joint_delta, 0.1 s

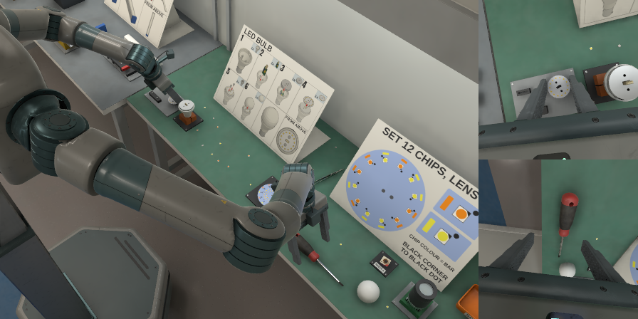R joints 73 70 -105 97 -119 73 -50, 498 -609 71, -2 -36 -93, 100 -5 0, 100. L joints 47 36 -77 108 -148 77 66, 594 154 31, 40 -4 -92, -10 -100 0, 47. Torso joints 792. Base. Camera -62 -924 1277, 41 45 -79, 74 -67 0

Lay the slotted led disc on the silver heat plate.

R500500500499500499500500 L528506505539532530487496 B500500500
